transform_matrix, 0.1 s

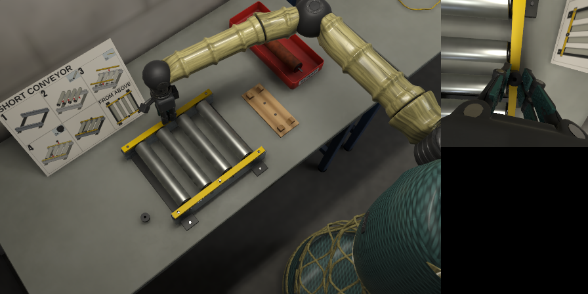R 874 -181 112, 1 0 -100, 72 -69 0, 25. Base. Camera 457 398 1371, 15 -38 -91, -94 -35 -1
matrix: 0.695 0.719 0.007 0.874 0.719 -0.695 0.003 -0.181 0.007 0.003 -1.000 0.112; gripper: 0.025
base: 0.000 0.000 0.000

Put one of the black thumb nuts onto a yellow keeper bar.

matrix: 0.937 0.350 0.001 0.874 0.350 -0.937 0.007 -0.180 0.004 -0.006 -1.000 0.109; gripper: 0.000
